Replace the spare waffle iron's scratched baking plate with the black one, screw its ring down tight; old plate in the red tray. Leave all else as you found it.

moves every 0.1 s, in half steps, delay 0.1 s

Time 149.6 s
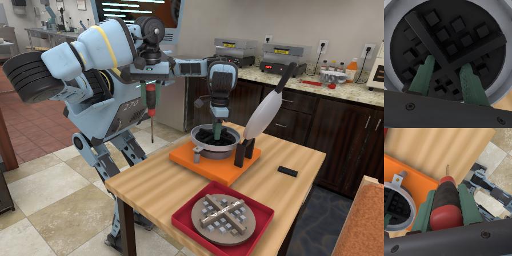C525 R471565426500600500400500490029e410537386 L530606457500600500488500599037e533552533

hold
hold
hold
L497494501
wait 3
L500494500
hold
L500494500
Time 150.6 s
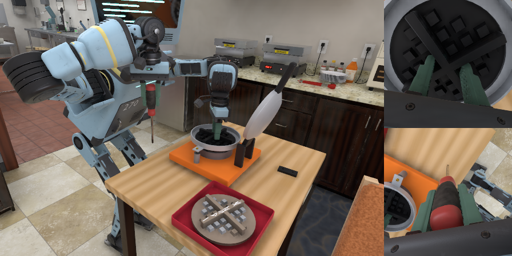C525 R471565426500600500400500490029e410537386 L530605457500600500488500599037e533552533

hold
L500494500
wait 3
L499498502
L499500502
L500500500
L500500500
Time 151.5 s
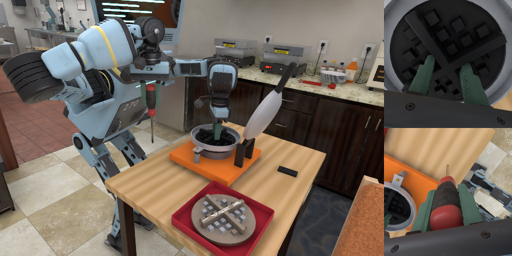C525 R471565426500600500400500490029e410537386 L530606457500600500488500599037e533553534

hold
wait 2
L498496499
hold
L498500499
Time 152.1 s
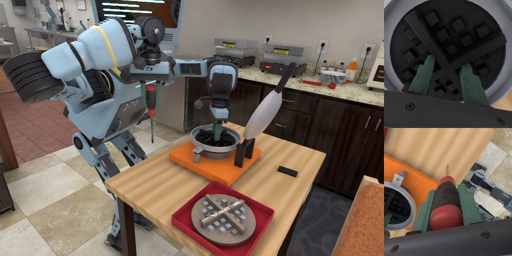C525 R471565426500600500400500490029e410537386 L530607457500600500488500599037e533553533

L499502502
L499504502
L500502500
L500504500
